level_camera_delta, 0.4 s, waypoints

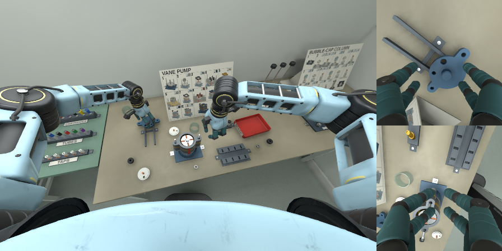R 102 465 270, -1 100 1, 43 1 -90, 15, tips 19 -16 131, 19 16 131, -19 15 131, -19 -15 131. L -244 596 419, 0 100 -2, -77 1 64, 75, tips 19 47 132, 19 -44 133, -19 -43 133, -19 44 133. Base. Head 0 57. Camera 1445, 0 84 54, 100 0 0

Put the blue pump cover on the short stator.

R633600507500466499501t500500500i500499500m500500500r500499500 L499514524502516500514t500504499i500491499m500491499r500508499 B500500500 E500500
